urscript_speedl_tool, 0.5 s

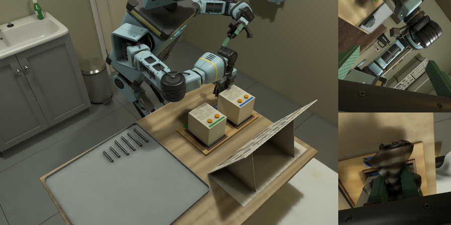R 230 941 1112, 1 100 0, 77 0 63, 20. L 276 774 1323, -52 20 -83, 38 -81 -44, 110. Base. Camera 1029, -3 69 72, 100 4 0

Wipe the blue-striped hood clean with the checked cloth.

speedl(in_tool([0.000, -0.076, 0.011, 0.00, 0.00, 0.00]), a=5) # right
rq_move(230) # right
speedl(in_tool([0.000, 0.000, 0.000, 0.00, 0.00, 0.00]), a=5) # left
rq_move(0) # left
set_base([0.000, 0.000, 0.000])
